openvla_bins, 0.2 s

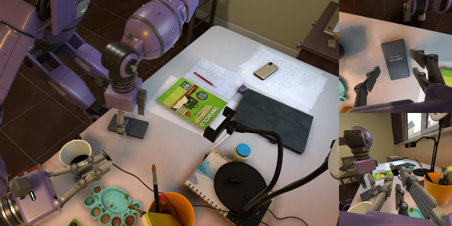R -157 117 527, 81 -39 45, 51 83 -20, 13. L -133 26 748, -6 62 78, 24 -75 61, 90. Camera 1406, 6 -62 -78

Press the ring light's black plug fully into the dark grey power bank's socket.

128 128 128 128 128 128 0 127 133 138 128 128 128 179
